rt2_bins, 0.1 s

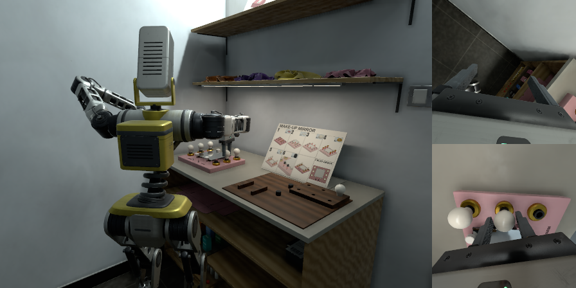R 600 -219 84, 0 0 -100, -90 45 0, 48. L 392 286 169, 12 32 -94, 94 -34 0, 110. Base. Camera -902 -377 493, 96 14 -22, 15 -99 -1

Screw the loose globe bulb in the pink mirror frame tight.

0 128 128 128 128 128 174 143 128 128 128 128 128 128 0 128 128 128
